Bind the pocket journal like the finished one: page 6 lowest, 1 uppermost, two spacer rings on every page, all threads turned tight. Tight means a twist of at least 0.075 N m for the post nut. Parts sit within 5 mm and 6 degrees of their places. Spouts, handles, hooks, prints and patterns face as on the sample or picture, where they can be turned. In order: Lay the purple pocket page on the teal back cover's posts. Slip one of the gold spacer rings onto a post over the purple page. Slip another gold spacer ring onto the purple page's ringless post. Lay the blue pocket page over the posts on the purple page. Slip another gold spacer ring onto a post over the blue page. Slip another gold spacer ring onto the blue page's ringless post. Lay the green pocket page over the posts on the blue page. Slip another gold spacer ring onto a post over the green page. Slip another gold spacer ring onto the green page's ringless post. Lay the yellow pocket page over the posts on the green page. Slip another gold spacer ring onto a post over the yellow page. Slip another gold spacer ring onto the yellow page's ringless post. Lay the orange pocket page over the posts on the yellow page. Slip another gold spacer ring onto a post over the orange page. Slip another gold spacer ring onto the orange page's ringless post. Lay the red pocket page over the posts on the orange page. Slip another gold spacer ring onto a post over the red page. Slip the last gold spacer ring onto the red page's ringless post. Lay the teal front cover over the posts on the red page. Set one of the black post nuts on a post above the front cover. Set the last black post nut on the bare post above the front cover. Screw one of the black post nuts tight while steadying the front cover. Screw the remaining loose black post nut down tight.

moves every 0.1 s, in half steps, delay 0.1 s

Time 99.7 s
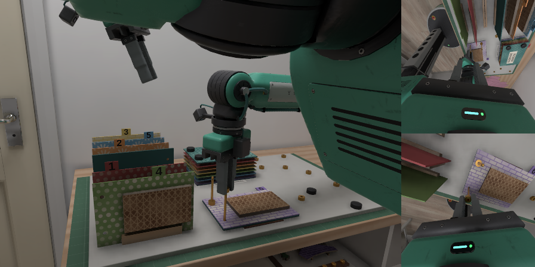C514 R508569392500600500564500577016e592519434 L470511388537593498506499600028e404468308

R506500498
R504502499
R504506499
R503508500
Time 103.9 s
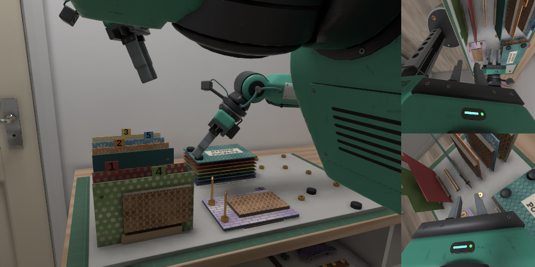C514 R490560428436576492505514599031e619521438 L470511388537593498506499600028e404468308

R474494549505476530500
R474494549506478532500
R474494549506478532500
R472494550506478532500
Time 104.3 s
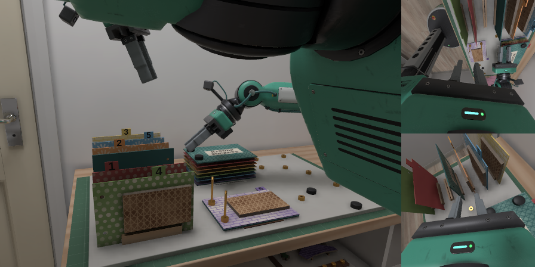C514 R484559438423562483485509599031e619525436 L470511388537593498506499600028e404469308

R470496547506478529500
R468498543506478529500
R466500537507480526500
R464506529505484522500
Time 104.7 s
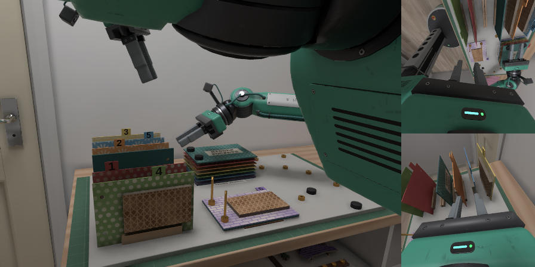C514 R478559448416547472469501595031e612533431 L470511388537593498506499600028e404469308

R468506512503492513500
R476508500
R489504494501500502500
R499500496
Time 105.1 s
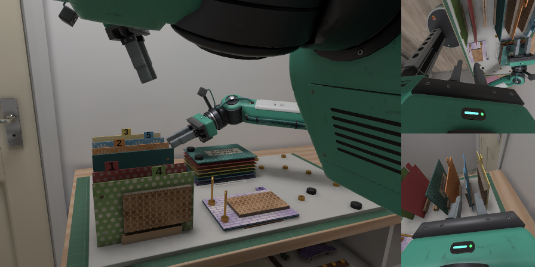C514 R472561449415542469465498594031e605536429 L470511388537593498506499600028e404469308

hold
hold
hold
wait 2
R493502492
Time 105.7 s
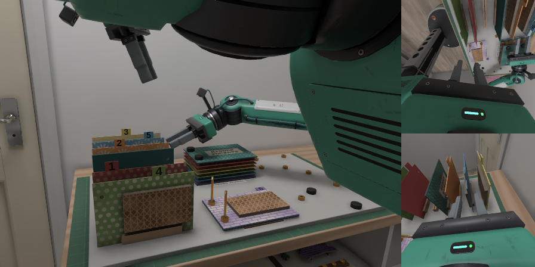C514 R472561449415542469465498594031e605536429 L470511388537593498506499600028e404469308

R481508487
R466516482501500502500
R457522481503500500500
R456522480503500500500
